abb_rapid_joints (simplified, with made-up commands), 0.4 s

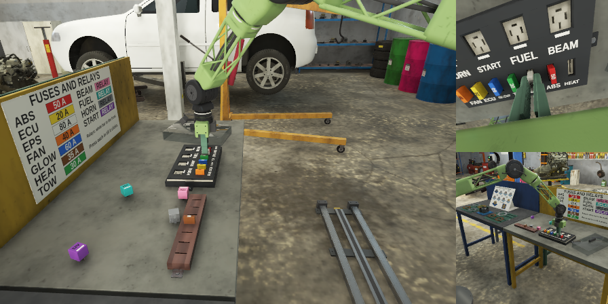R joints 16 69 70 0 41 -39, 1019 -274 41, 0 0 -100, 39 -92 0, 8. Torso joints 816. Base. Camera 484 572 510, 42 -81 -42, -89 -45 -2
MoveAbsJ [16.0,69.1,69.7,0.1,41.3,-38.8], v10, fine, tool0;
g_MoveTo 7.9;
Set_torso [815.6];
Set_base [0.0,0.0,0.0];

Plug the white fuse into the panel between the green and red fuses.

MoveAbsJ [16.0,70.3,69.3,0.1,40.6,-38.8], v30, fine, tool0;
g_MoveTo 0.0;
Set_base [0.0,-0.1,0.0];
